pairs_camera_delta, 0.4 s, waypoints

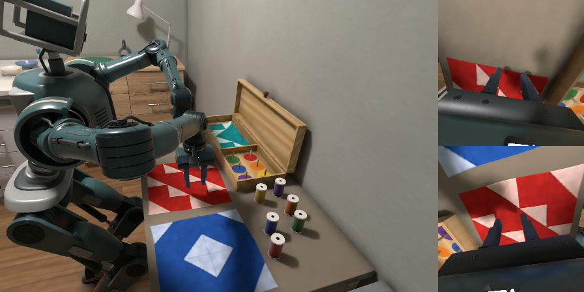R -75 114 808, -3 86 51, -96 12 -27, 40. L -132 19 962, -3 86 52, 96 -12 25, 40. Base. Camera 1354, 5 -86 -51

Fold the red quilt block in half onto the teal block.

R: position x=-15 y=+43 z=-28 rotation rx=-0.6 ry=-0.1 rz=+1.1 | L: position x=-13 y=+43 z=-28 rotation rx=-0.7 ry=-0.7 rz=+1.3 | base forward=+0 left=+0 turn_left=+0.0
